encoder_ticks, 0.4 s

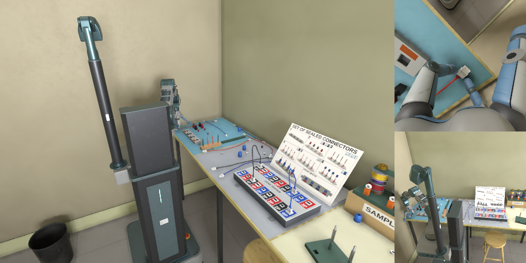R joints 73 -47 52 78 0 51 -26, 532 -367 19, 0 0 -100, 100 -1 0, 28, tips 0 -24 157, 124 0 138, 0 24 157, -124 0 139. Torso joints 592. Base. Camera -1124 157 731, 84 -36 -40, -41 -91 -5
2877,1517,2639,2930,2048,2626,1756,28,0,-24,157,124,0,138,0,24,157,-124,0,139,592,0,0,2048

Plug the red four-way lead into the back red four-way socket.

2876,1519,2646,2928,2048,2620,1756,22,0,-19,157,123,0,138,0,20,157,-123,0,139,592,0,0,2048
